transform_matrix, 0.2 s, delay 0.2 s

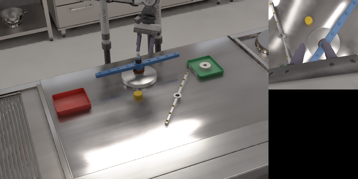R 734 -10 168, 38 -22 -90, -50 -87 0, 48. Camera 2325 -223 1152, -80 8 -60, 13 99 -4
matrix: 0.778 -0.501 0.380 0.734 -0.448 -0.866 -0.223 -0.010 0.440 0.003 -0.898 0.168; gripper: 0.048

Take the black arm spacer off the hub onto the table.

matrix: 0.757 -0.548 0.356 0.703 -0.490 -0.837 -0.245 -0.033 0.432 0.011 -0.902 0.168
